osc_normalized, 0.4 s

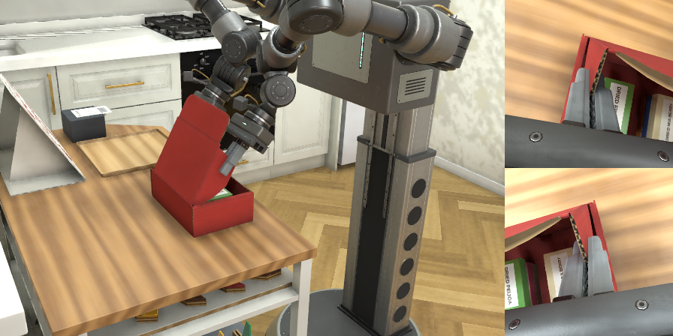R 522 -127 146, 66 -3 -75, -8 -100 -3, 2. L 531 83 146, 67 -2 -75, 1 -100 3, 2. Base. Camera 1123 1066 657, -51 -76 -41, -83 56 1

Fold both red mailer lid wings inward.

[-0.033, -0.001, -0.037, -0.010, -0.120, 0.010, 1.00, -0.032, 0.001, -0.036, -0.001, -0.120, -0.020, 1.00, 0.000, 0.000, 0.000]
